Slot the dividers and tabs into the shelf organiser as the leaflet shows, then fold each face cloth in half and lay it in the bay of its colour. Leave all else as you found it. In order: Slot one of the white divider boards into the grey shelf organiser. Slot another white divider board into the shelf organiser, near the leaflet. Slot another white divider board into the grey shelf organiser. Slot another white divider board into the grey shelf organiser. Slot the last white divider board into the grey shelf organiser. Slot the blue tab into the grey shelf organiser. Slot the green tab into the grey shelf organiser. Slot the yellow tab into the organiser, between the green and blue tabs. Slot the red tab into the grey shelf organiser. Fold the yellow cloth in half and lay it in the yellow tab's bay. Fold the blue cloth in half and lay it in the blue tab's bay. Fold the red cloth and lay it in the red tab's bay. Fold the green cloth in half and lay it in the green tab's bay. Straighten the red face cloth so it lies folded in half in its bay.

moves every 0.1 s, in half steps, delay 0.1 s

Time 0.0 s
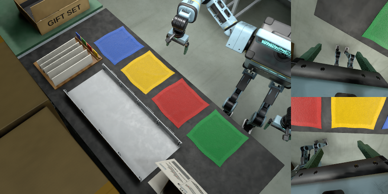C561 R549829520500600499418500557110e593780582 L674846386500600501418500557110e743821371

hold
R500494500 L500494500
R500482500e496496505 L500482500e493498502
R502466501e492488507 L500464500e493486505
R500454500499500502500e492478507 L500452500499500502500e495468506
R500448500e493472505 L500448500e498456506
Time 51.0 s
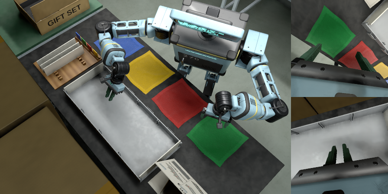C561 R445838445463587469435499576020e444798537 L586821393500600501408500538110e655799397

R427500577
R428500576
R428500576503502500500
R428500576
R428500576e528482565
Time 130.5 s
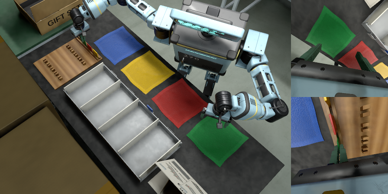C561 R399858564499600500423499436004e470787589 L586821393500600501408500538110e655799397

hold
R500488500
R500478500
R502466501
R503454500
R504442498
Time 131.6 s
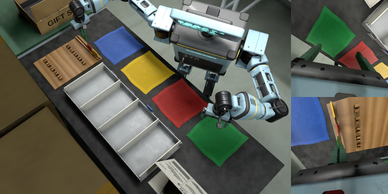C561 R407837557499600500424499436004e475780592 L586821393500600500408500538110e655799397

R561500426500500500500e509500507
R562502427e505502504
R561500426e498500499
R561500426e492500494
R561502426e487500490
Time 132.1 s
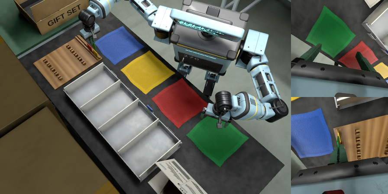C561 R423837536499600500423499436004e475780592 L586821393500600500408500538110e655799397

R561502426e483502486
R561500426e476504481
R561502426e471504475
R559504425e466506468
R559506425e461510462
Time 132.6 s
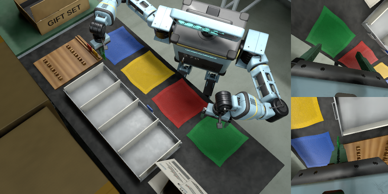C561 R440838516499600501424500436004e468780586 L586822393500600501408500538110e655799397

R550508430e459512458
R538514438e461516456
R527518450
R520520462
R512518479499500502500
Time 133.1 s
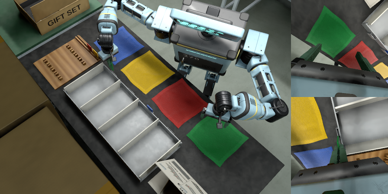C561 R449841500499600501424500436004e459784575 L586821393500600501408500538110e655799397

R506518489
R504512495
hold
R500500500
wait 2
R500500500
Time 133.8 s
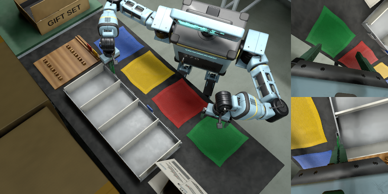C561 R450844499499600500424499436004e458784574 L586821393500600501408500538110e655799397

R501502498
R504506498
R505508497
R502508497500500497500
R501508498
R500510500500500500500
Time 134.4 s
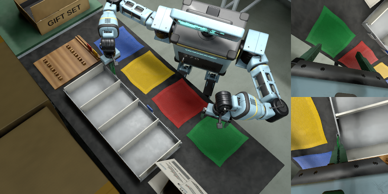C561 R451846498500600500423500436004e458784574 L586821393500600501408500538110e655799397

R500510500
R500510500
R500510500
R500508500
R500508500
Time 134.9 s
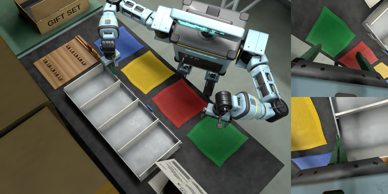C561 R451848498499600500424500436004e457784573 L586821393500600501408500538110e655799397

R500510500
R500510500
R500510500
R500510500
R500510500
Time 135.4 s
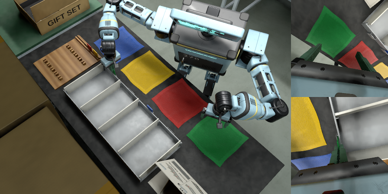C561 R451851498499600500424500436004e457784573 L586821393500600501408500538110e655799397

R500508500
R500508500
R500510500
R500510500
R500510500
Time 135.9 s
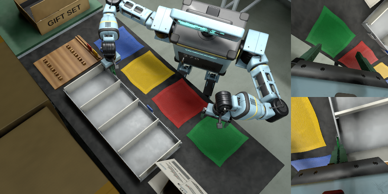C561 R451854498500600500424500436004e457784573 L586821393500600501408500538110e655799397

R500508500
R500508500
R500510500
R500500500
hold
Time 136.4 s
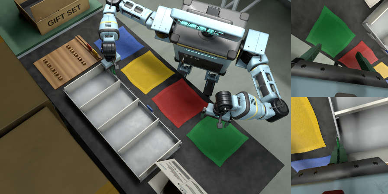C561 R451854498499600500423500436004e457784572 L586821393500600501408500538110e655799397

hold
hold
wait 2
R500500500500500500516
hold
hold
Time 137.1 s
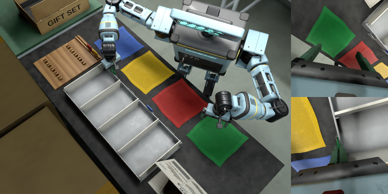C561 R451854498499600500423500436012e457784572 L586821393500600501408500538110e655799397

hold
hold
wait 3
R500492500
R500484500
R500472500
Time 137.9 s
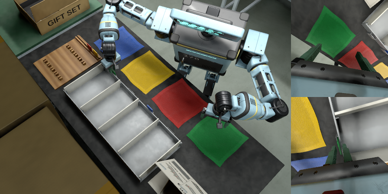C561 R451853498499600500423500436020e457784573 L586821393500600501408500538110e655799397

R499466502500500500503
R494464511
R487468523
R475476541
R464486558
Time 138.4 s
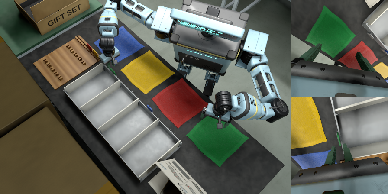C561 R448844503499600500424499436023e461782578 L586821393500600501408500538110e655799397

R454494568e541484545
R446498572e539492541
R442498574e535492533
R441500575e532492528
R442504574e527496524
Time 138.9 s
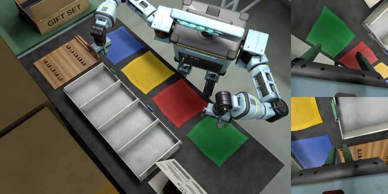C561 R434844523500600499423499436023e471778589 L586821393500600501408500538110e655799397

R443508572
R446514565
R455522551503500500500
R472534532
R486544514
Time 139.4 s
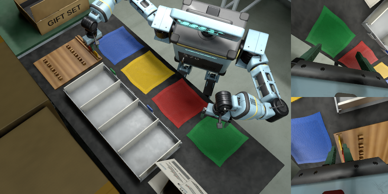C561 R422849538500600500423500436023e474778591 L586821393500600501408500538110e655799397

R496544505
R500538500e494512498
R500528500
R500520500
R500512500500500500500
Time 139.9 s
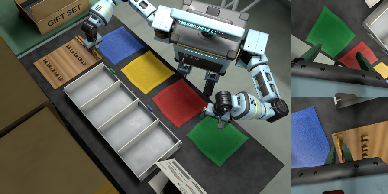C561 R421858539500600500423500436023e472780590 L586821393500600500408500538110e655799397

hold
R500500500
hold
R500500500500500500477
hold
hold
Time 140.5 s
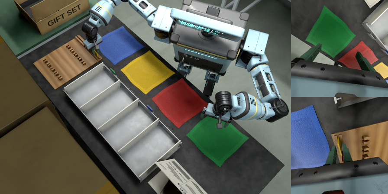C561 R421859539500600500423500436005e472780590 L586821393500600501408500538110e655799397

hold
hold
hold
R500488500
R500476500
R502464501
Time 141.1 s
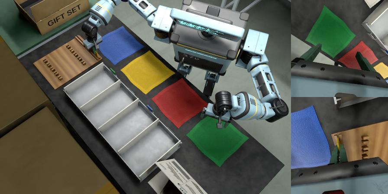C561 R421856539499600500423500436004e473780590 L586821393500600501408500538110e655799397

R503456500
R504442498
R507434495
R519438482e508498506
R532448466e502498501
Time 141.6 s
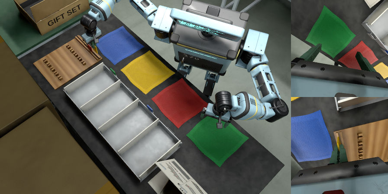C561 R423841537499600500424500435004e475777592 L586821393500600501408500538110e655799398

R546470447e493494492
R559492432e484496485
R562502424e476506481
R562502424
R562500424
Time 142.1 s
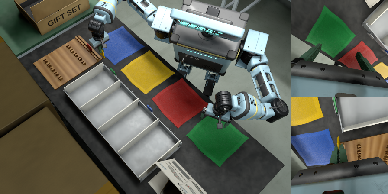C561 R438837519499600501424500435004e471777587 L586821393500600501408500538110e655799397

R562500424497500500500
R562502424
R564502425
R562500424
R562500424
